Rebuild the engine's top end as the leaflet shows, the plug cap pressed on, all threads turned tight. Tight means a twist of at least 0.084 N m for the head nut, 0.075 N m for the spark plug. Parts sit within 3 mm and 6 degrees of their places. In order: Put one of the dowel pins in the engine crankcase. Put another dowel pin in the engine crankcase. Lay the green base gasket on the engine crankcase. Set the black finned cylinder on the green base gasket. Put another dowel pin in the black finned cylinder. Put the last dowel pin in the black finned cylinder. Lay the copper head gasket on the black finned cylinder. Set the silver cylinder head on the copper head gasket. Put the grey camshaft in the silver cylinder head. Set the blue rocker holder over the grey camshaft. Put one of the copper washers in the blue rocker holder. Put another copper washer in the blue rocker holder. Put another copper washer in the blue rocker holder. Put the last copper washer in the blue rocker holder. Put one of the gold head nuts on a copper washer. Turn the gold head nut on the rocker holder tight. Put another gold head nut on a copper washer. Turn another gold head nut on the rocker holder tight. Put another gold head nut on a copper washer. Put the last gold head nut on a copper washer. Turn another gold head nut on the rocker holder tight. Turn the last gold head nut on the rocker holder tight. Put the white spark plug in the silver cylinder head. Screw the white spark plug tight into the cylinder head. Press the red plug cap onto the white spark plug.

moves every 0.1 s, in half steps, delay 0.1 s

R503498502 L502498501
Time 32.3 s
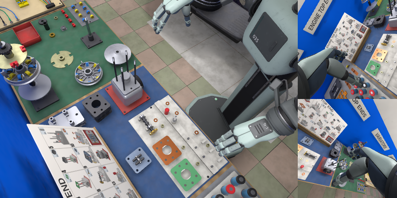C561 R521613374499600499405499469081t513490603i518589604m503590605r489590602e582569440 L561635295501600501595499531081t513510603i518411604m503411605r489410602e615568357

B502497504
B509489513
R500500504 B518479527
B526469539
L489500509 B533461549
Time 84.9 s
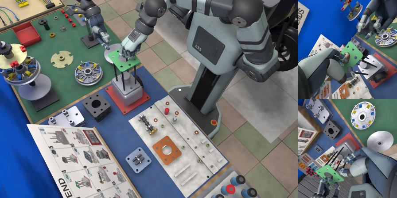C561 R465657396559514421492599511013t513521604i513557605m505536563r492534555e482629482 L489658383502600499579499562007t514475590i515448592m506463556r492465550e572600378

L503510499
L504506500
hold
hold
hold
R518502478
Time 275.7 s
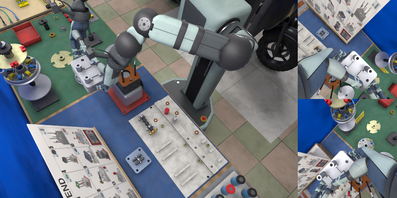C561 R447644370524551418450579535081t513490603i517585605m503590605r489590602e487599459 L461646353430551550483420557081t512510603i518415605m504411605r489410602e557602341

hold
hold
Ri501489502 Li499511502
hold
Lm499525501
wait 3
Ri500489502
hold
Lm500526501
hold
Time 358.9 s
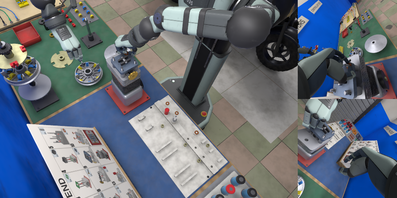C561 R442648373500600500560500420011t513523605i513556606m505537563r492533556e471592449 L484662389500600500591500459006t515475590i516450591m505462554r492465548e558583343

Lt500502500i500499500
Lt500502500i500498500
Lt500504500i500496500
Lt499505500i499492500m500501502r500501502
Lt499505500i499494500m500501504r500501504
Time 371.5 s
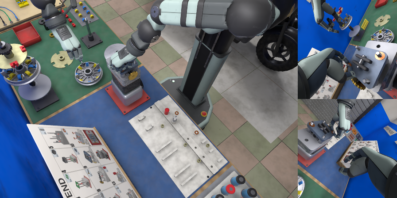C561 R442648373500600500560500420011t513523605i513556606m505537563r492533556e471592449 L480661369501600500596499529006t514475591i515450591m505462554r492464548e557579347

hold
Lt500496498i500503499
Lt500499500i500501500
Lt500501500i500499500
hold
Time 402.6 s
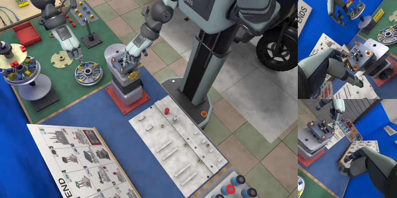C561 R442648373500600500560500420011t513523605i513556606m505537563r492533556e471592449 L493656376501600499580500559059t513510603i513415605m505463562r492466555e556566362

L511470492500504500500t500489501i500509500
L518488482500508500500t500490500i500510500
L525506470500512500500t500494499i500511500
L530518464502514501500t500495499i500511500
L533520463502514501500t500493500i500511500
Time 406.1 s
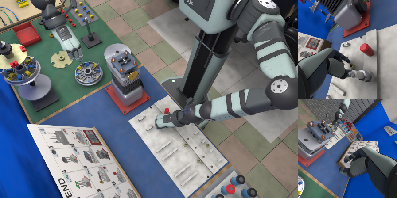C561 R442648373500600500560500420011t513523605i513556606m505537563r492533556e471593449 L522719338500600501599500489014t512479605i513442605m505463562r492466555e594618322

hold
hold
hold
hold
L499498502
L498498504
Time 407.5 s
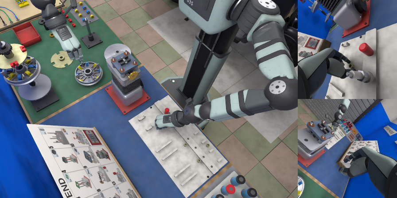C561 R442648373500600500560500420011t513523605i513556606m505537563r492533556e471592449 L522719338500600501599500489010t513476605i513445605m505463562r492466555e593618322

Lt500495500i501505500
Lt500498499i500502499
Lt501494498i501506498m500500499r500500499
Lt501490497i502510497m500500497r500500497
L501496503t501489497i502511497
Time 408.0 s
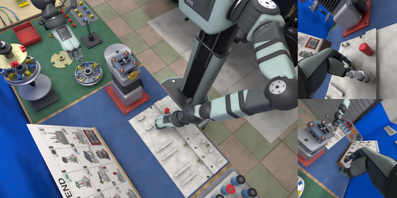C561 R442648373500600500560500420011t513523605i513556606m505537563r492533556e471592449 L522719338500600501599500489003t513472604i513449605m505463562r492466555e593618322

L501490503m500500497
L501484503m500500497r500500498
L501484503r500500498
L501488503m500500497r500500498
L501494503
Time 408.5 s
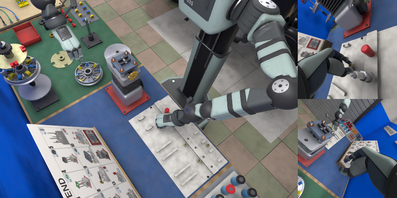C561 R442648373500600500560500420011t513523605i513556606m505537563r492533556e471592449 L522717338500600500599500489002t513471604i514450605m506463557r492466551e594617322

Lt501489496i501510496m500500498r500500498
Lm500500498
hold
L501490503m500499498r500499499
L501476503
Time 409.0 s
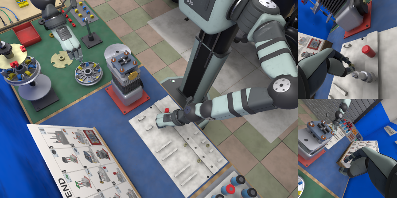C561 R442648373500600500560500420011t513523605i513556606m505537563r492533556e471592449 L522716338500600501599500489002t513471604i513450605m506463554r492466549e594617322

L496456507
L488436519
L480420530500498500500r500499499
L473410540500496500500
L468406544
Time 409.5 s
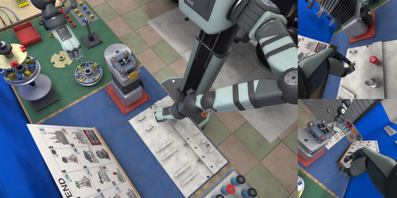C561 R442648373500600500560500420011t513523605i513556606m505537563r492533556e471592449 L520703341500600501599500489002t513471604i513450605m506462553r492465548e597609323

L467406546500498500500
L467406546500498500500e473442517
L467406546500496500500e472442519
L467406546e469442525
L470410545500498500500e472440528
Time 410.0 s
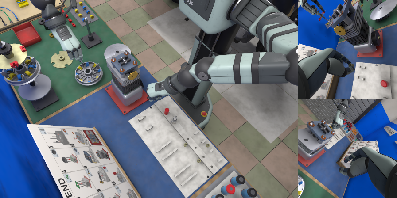C561 R442648373500600500560500420011t513523605i513556606m505537563r492533556e471592449 L511678352500600500600500492002t513471604i513450605m506462553r492464547e592593327

L475424539500498500500e476450528
L481444528e482464522
L486458522500498500500e485474517
L485464519
L486470522
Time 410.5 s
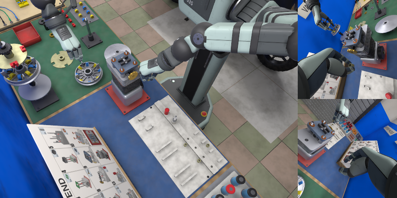C561 R442648373500600500560500420011t513523605i513556606m505537563r492533556e471592449 L505660361500600500600500494002t513471604i513450605m506462553r492464547e587581333

L485474524500498500500
L481476528
L475472534500498500500
L473468538500498500500
L476470537500498500500
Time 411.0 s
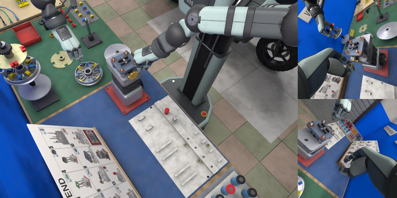C561 R442648373500600500560500420011t513523605i513556606m505537563r492533556e471592449 L500653368500600500600500496002t513471604i513450605m506462553r492464547e581575339

L477474535500498500500
L478478534
L478488534500498500500
L475500539
L473510540500496500500
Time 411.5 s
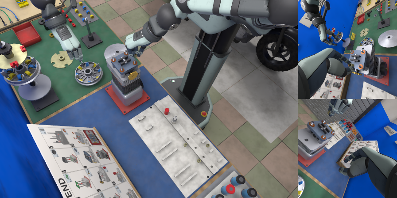C561 R442648373500600500560500420011t513523605i513556606m505537563r492533556e471592449 L493647377501600500600499498002t513471604i513450605m506462553r492464547e574569346

L473510538
L475510539
L473512540499498502500e454510523
L479510532e461510518
L492504516502498501500
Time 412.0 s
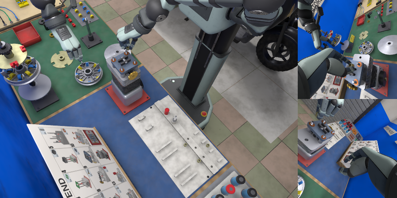C561 R442648373500600500560500420011t513523605i513556606m505537563r492533556e471593449 L485650387501600500600499500002t513471604i513450605m506462553r492464547e562569354

hold
hold
hold
hold
hold
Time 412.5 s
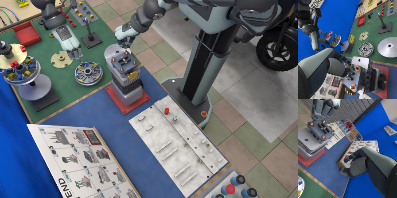C561 R442648373500600500560500420011t513523605i513556606m505537563r492533556e471592449 L484651389500600501600500501002t513471604i513450605m506462553r492464547e560569355

Lt502490497
L503500499
hold
hold
L504498502
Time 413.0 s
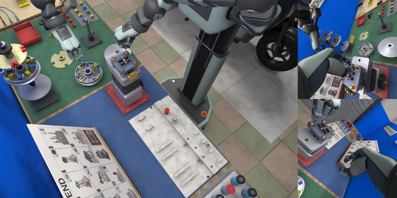C561 R442648373500600500560500420011t513523605i513556606m505537563r492533556e471592449 L484651389500600501600500501002t513471604i513450605m506462553r492464547e560570354

L504500502
L504508500
L506516501
L506516501
L504514500502500501500
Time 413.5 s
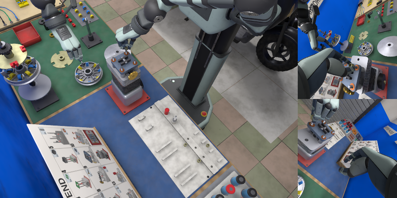C561 R442648373500600500560500420011t513523605i513556606m505537563r492533556e471592449 L484653389500600501600500501002t513471604i513450605m506462553r492464547e559570354

L503512499
L503510499
hold
hold
L502504501
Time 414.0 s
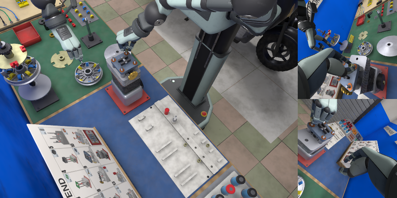C561 R442648373500600500560500420011t513523605i513556606m505537563r492533556e471592449 L484655389499600501600500501002t514471604i513451605m506462553r492464547e558572353

hold
hold
L501504503
hold
L499502502
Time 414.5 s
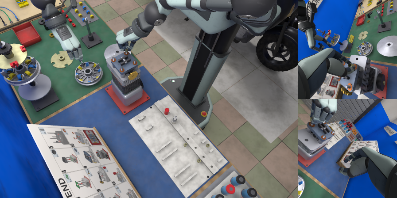C561 R442648373500600500560500420011t513523605i513556606m505537563r492533556e471593449 L484655389500600501600500501003t514472604i513451605m506462553r492464547e558572353

L500502500
L502504496
L504500497
L507498499
L509498500
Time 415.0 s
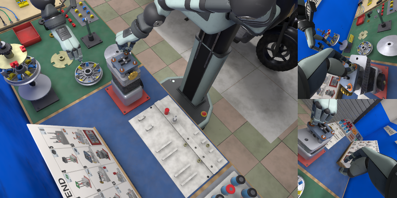C561 R442648373500600500560500420011t513523605i513556606m505537563r492533556e471592449 L484656388500600501600500501003t514472604i513451605m506462553r492464547e558572353

L508498502
L507498504t500490497
L506498505
L503498506
L502498505
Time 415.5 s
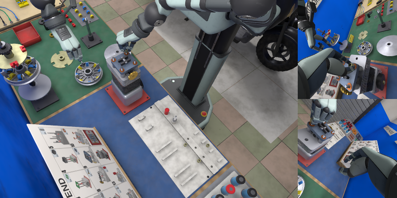C561 R442648373500600500560500420011t513523605i513556606m505537563r492533556e471592449 L484656389500600501600500501002t513470604i513449605m506462553r492464547e558572353

L501498503
L502500501
L503500499
hold
hold
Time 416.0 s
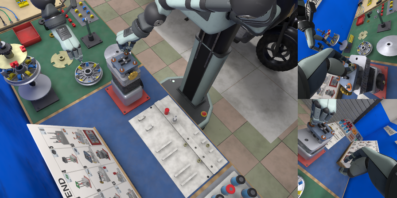C561 R442648373500600500560500420011t513523605i513556606m505537563r492533556e471592449 L484656389500600501600500501002t513470604i513449605m506462553r492464547e558572353

L503506499
L504512500
L504510502
hold
hold
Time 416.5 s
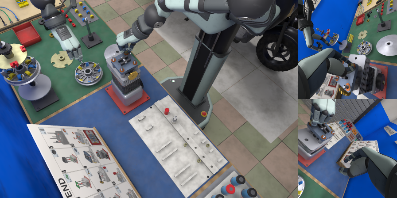C561 R442648373500600500560500420011t513523605i513556606m505537563r492533556e471592449 L484657389500600501600500501002t513470604i513449605m506462553r492464547e557572353

Lt500494498i501509497
Lt500498499i500503499
Lt500501500i500499500
hold
Lt500501500
Lt500501500i500500499
Lt500503500i500498500
Lt500504500i500496500
hold
Lt500503500i500498500m500501503r500501503
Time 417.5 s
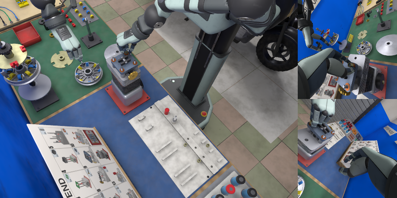C561 R442648373500600500560500420011t513523605i513556606m505537563r492533556e471592449 L484658389500600501600500501007t513474604i513445605m506462553r492464547e557573353

Lt500503500m500500505r500501504
Lm500500505r500501505
Lm500500505r500501505
Lm500500502r500501504
L502496501m500500502
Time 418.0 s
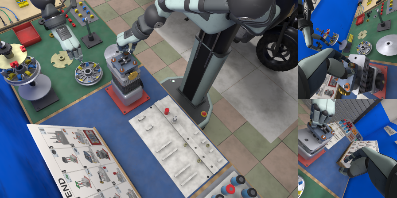C561 R442648373500600500560500420011t513523605i513556606m505537563r492533556e471592449 L484658389500600501600500501012t512477604i513443605m506463558r492466553e557573353

L502478501m500500502
R505498503500498500500 L503458499r500500501
R515498506500484500500 L505456498
R528500510497466501500 L509466496500502500500m499500501
R545502517497444501500 L521482482500508500500
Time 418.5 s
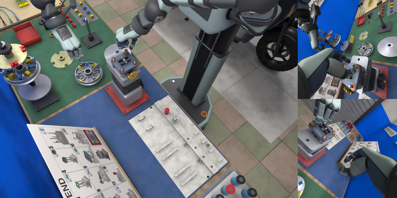C561 R443648373500600500563500423011t513523605i513556606m505537563r492533556e471593448 L484651388500600501600500501012t512478604i513443605m506463561r492466555e561569354

R558502523500426500500 L530494468498514499500
R567502523502412501500 L535500462500514500500m500500501
R573502524500406500500 L536502460500514500500
R574504527500402500500e525508461 L539502459500516500500e547524457
R575504530500402500500 L539502459500516500500e550528456
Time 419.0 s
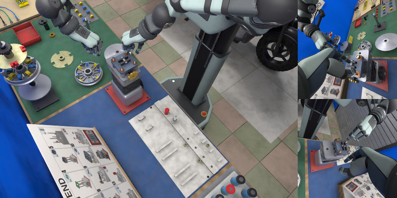C561 R458649379499600499598500482011t513523605i513556606m505537563r492533556e473596442 L491649380500600501600500490012t512478604i513443605m505463562r492466556e571570346

R575500530501402498500 L535506464500514500500
R573500529502404501500 L528512472500510500500
R567504528500410500500 L526520475498510499500
R559502526500420500500 L527526474498512499500
R544502520500440500500 L530534468500514500500
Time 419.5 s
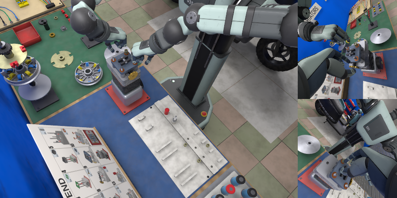C561 R477650385500600499575501566011t513523605i513556606m505537563r492533556e483590433 L500652371500600501598500478012t512478604i513443605m505463562r492466556e582576337

R530500516500460500500 L535538462500514500500
R515500510501480498500 L544550451500518500500
L553560442500524500500
R501500503500500500500 L557566437498526499500
L558564436498526499500
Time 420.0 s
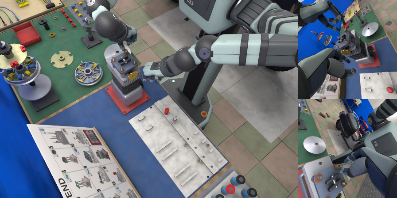C561 R484650388500600499549500587011t513523605i513556606m505537563r492533556e490586430 L511664358500600501593500462012t512478604i513443605m505463562r492466556e594588329

L560564437498526499500e542552484
L560564437500526500500
L560566437500526500500
L558564436498526499500
L557564437498526499500
